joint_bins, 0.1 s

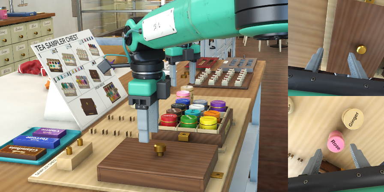R joints 101 44 -110 106 -85 76 -76, 568 -217 110, 0 0 -100, -70 -71 0, 62. L joints 114 64 -121 116 95 -77 48, 509 348 132, 0 0 -100, -1 -100 0, 55. Torso joints 557. Base. Camera 231 1196 451, 31 -92 -26, -95 -31 -3

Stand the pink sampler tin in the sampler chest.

126 128 127 128 125 126 130 137 128 128 128 128 128 128 128 128 128 128 128 128
